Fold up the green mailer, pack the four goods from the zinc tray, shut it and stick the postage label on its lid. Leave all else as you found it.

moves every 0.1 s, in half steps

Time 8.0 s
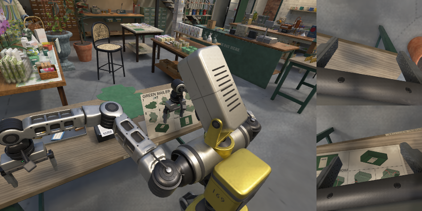C534 R534653440500600500417500445110e602609459 L402645338500600500417500445110e462600375

hold
hold
L500498496497500501500
L499498488496502500500
L498496481491504500500
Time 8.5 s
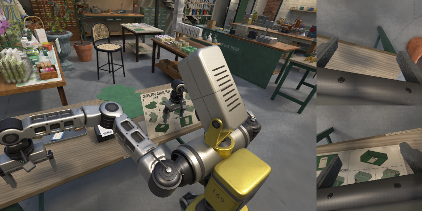C534 R534653440500600500417500445110e602609459 L401645336500600498416499445110e462600375

L496494471488504501500e494520499
L496490465484506501500e492524498
L496486461481508502500e494522499
L496482456478510501500e489522495
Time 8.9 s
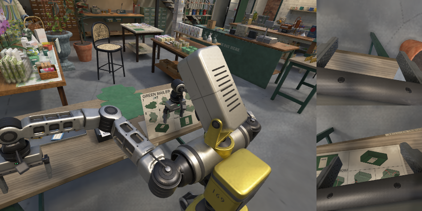C534 R534653440500600500417500445110e602609459 L400642328498599485414491451110e461604375

L497478450473510501500e487528494
L497472446470512499500e489538495
L498466444466512497500e486538491
L499460445462514496500e490540493
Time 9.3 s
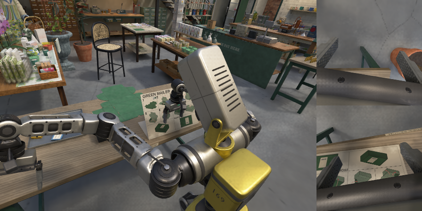C534 R534653440500600500417500445110e602609459 L400635316497593463410482462110e458611373

L500452447459516494500e489544490
L502442453455516492500e490548489
L503436460452518489500e488554483
L504430469447518486500e489556482
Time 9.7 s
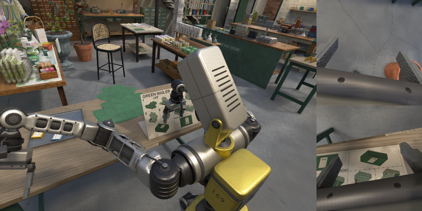C534 R534653440500600500417500445110e602609459 L401622307496575434404478481110e455621371

L506424478444518483500e489558477
L505422494441516479500e490560473
L507420510439514476500e492560470
L508420526436514472500e497560470
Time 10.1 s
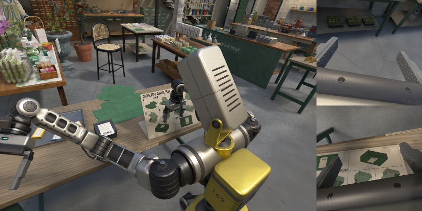C534 R534653440500600500417500445110e602609459 L402605307496540408400491500110e453634365

L509424546433512469500e500562467
L509432566429508467500e500562462
L509444586427504463500e502562457
L512458603423500462500e505562452
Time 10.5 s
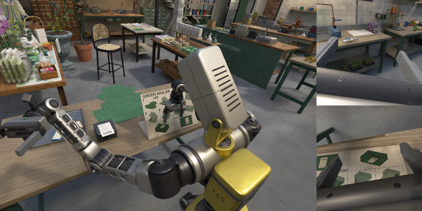C534 R534653440500600500417500445110e602609459 L404591323494489401402519504110e454647358

L514472612418494459500e506562441
L513480610404478455500e501560419
L509476595391452455500e494548391
L500472580384428461500e487526372
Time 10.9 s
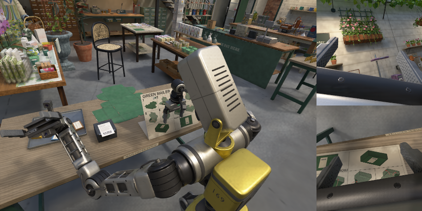C534 R534653440500600500417500445110e602609459 L406586345500425434417537458110e454659341

L492476578384412470500e484504364
L485496593387402482500e488486366
L482530613385396501500e490468376
L479574634382394522500e490450389
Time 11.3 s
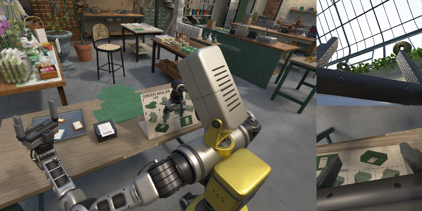C534 R534653440500600500417500445110e602609459 L403590367512403520476478406110e451657313

L491616642386408546500e488440413
L533630637401446562500
L599604628424498564500
L657558609447540552500
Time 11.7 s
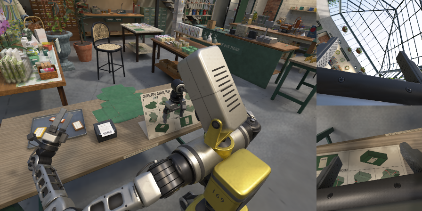C534 R534653440500600500417500445110e602609459 L417614396535446576523426437110e448646302

L684528584461560541500
L685522558465564537500e481472535
L674530535464560539500e481470535
L657538514463554542500e483470532
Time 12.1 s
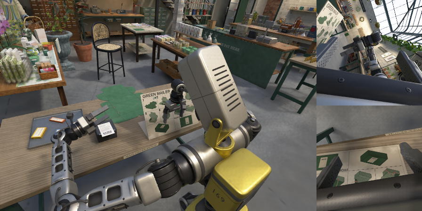C534 R534653440500600500417500445110e602609459 L455621407577481561520416449110e444641308

L640546499464548545500e484468530
L620552488465542546500e486468531
L602556479466536548500e487466527
L583558473466532548500e489464524
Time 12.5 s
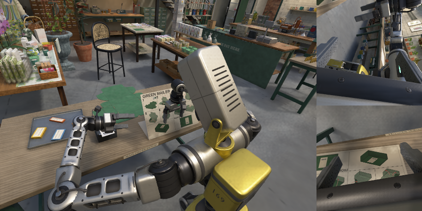C534 R534653440500600500417500445110e602609459 L479633404591523535536414464110e441635314

L562558467468526549500e491466520
L545556466473520549500e492468516
L530554465475516548500e493464514
L518552466476514546500e494466513
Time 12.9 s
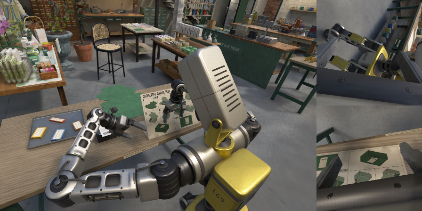C534 R534653440500600500417500445110e602609459 L488646397579560514561425474110e439627318

L506546468480510543500e497470516
L498540471482508543500e497470512
L493536472486506540500e498470510
L487530476489504537500e498476504
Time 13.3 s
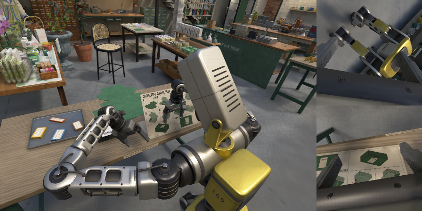C534 R534653440500600500417500445110e602609459 L487654391557582501580444478110e439621320

L483524479491502533500e499478506
L484520482492500532500e502480505
L485518484494500528500e500482504
L484514486495500524500e501480503
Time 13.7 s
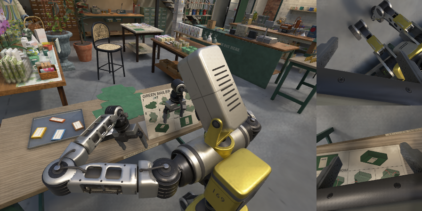C534 R534653440500600500417500445110e602609459 L484659387538593497591463480110e439616321

L484510488497500521500e500486500
L487506490497500516500e500492500
L490504493499500513500e500492500
L494504495498500508500e500494500
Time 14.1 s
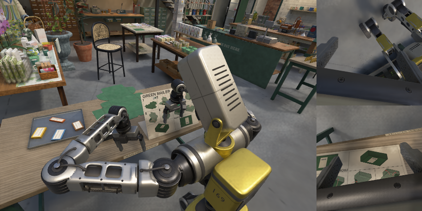C534 R534653440500600500417500445110e602609459 L481660385527596495594473481110e439614321

L496502498500500504500e501492498
L498502499499500502500e500498500
hold
hold
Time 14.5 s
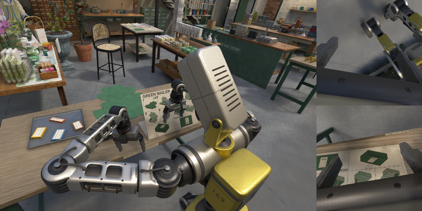C534 R534653440500600500417500445110e602609459 L481660385525597495595474481110e439613321

hold
hold
B500500497
B500500491
B500500484
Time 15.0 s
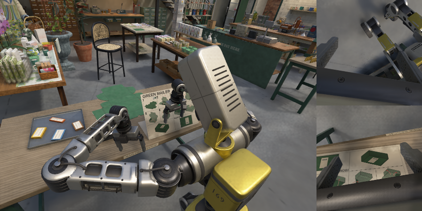C534 R535653440500600500416500446110e603609459 L481660386526597494594474480110e438613323

B500500477
B500500470
R502500501 B500500463
B500500457
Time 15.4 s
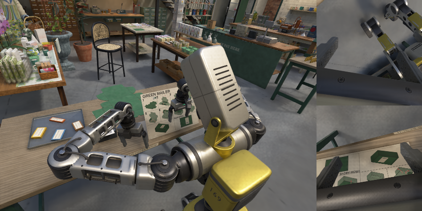C534 R543653442500600500412500453110e613609455 L485660393525597492592474472110e437613334

L501498503 B500500452
B500500446
B500500440
B500500435
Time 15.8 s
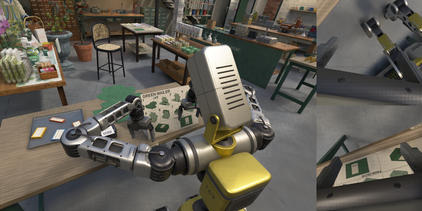C534 R559653445500600500405500468110e631609446 L494660405523597488587474457110e437613355

B500500431
B500500428
B500500424
B500500421
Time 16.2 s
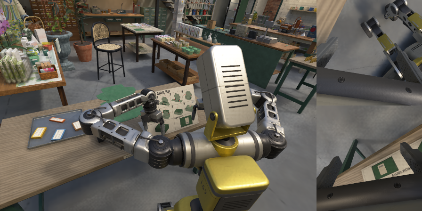C534 R581653444500600500401500489110e651609430 L509660420520597483575474440110e443613383

R503500499 B500500419
B500500417
B500500415
B500500415
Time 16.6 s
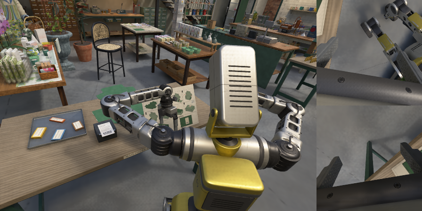C534 R606653437500600500401500514110e670609406 L530660431516597479558474423110e456613412

B500500415
B500500416
B500500417
B500500419
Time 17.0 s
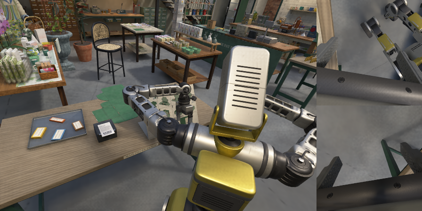C534 R628653424500600500408500538110e682609378 L553660438510597476537474411110e477613438

B500500421
B500500424
B500500427
B500500431
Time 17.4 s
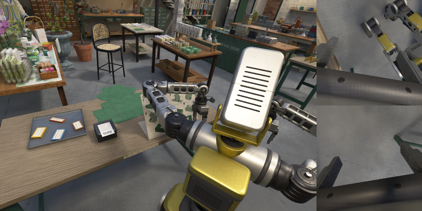C534 R645653408500600500419500559110e687609350 L575660438504597474515474405110e501613456

R499500502 B500500435
B500500440
B500500446
B500500452
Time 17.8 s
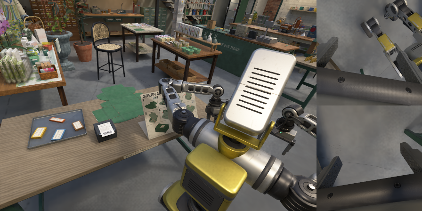C534 R655653392500600500431500573110e686609328 L592660435499597474497474404110e522613466

B500500457
B500500463
B500500470
B500500477
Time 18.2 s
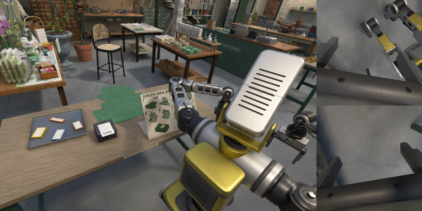C534 R660653382500600500440500580110e683609315 L602660432496597474486474404110e537613470

R499500502 L497502501 B500500484
B500500491
B501500497
B505500500
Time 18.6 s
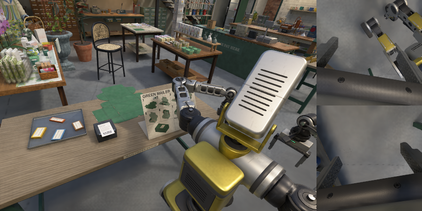C534 R661653379500600500442500582110e683609311 L605660431495597474483474405110e540613471

B511500500
B518500500
L502500501 B525500500
B532500500
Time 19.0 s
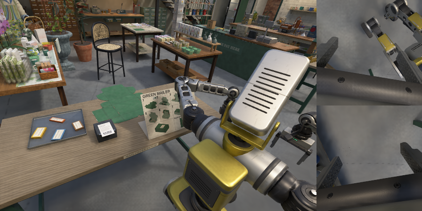C534 R667653383500600500442500582110e688609315 L610660435496597474483474405110e546613475

B538500500
B544500500
B549500500
B554500499
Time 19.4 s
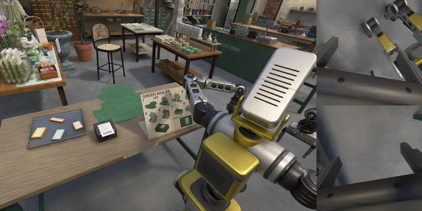C534 R682653394500600500442500582110e703609326 L626660445496597474483474405110e561613486

B558500500
B562500500
B565500500
B568500500
